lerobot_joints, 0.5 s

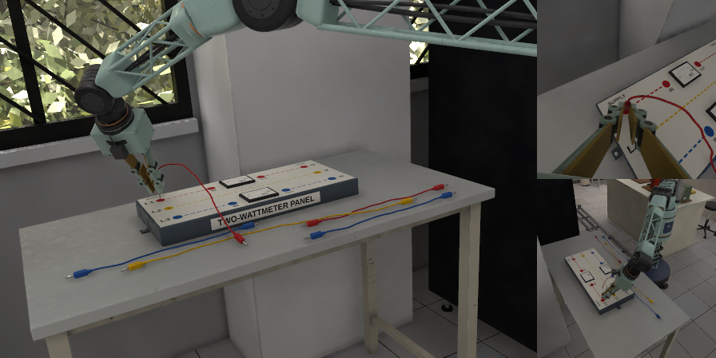R joints 51 74 41 -36 64 95, 598 -973 105, -35 -40 -84, -77 64 1, 11. Torso joints 221. Camera 895 408 521, -40 -87 -30, -89 44 -9
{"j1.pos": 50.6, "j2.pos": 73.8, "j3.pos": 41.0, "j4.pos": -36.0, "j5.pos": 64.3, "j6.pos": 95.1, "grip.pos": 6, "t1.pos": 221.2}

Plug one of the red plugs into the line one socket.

{"j1.pos": 50.5, "j2.pos": 74.8, "j3.pos": 41.0, "j4.pos": -36.3, "j5.pos": 63.5, "j6.pos": 95.8, "grip.pos": 0, "t1.pos": 221.2}
